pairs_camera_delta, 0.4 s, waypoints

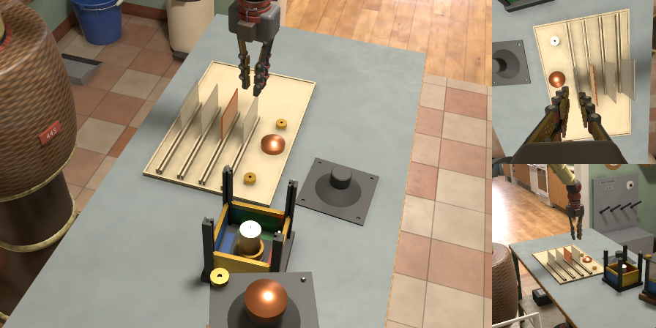R 15 -176 1151, -1 70 72, -91 -30 28, 19. Base. Camera 881, 2 -69 -72

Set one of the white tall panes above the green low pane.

position x=-4 y=+24 z=+38 rotation rx=+0.5 ry=-4.5 rz=-4.2 | base forward=+0 left=+0 turn_left=+0.0
